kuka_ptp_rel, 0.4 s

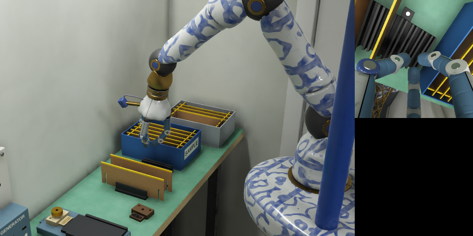R joints -44 27 -20 108 14 37 84, 489 216 117, 16 6 -99, 36 -93 0, 13, tips 0 -14 146, 12 7 147, -13 7 147. Torso joints 518. Base. Camera -520 1029 808, 67 -61 -43, -67 -74 2

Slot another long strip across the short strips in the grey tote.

PTP_REL {A1 -6.27, A2 1.47, A3 -0.22, A4 -2.34, A5 -1.20, A6 0.97, A7 7.39}
